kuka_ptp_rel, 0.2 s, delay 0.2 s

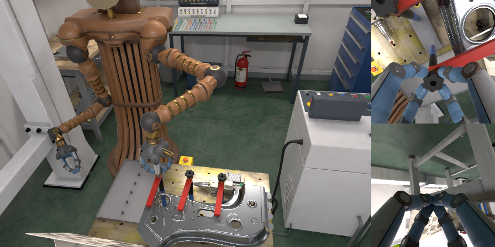R joints 12 -22 20 112 61 -79 -115, 467 -279 -7, 58 58 -58, -7 74 67, 6, tips 0 -14 178, 11 -2 179, 1 11 179, -10 -1 179. L joints 56 90 -93 98 90 -87 -124, 701 343 308, 0 0 -100, 97 23 0, 33, tips 0 26 179, 26 0 178, 0 -27 179, -27 0 178. Torso joints 238. Base. Camera 1513 615 1233, -78 -12 -62, -12 99 -5

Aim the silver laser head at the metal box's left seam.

R: GRIP(0.0)
L: PTP_REL {A1 0.05, A2 0.01, A3 0.04, A4 0.05, A5 -0.03, A6 -0.05, A7 -0.25}
L: GRIP(18.3)
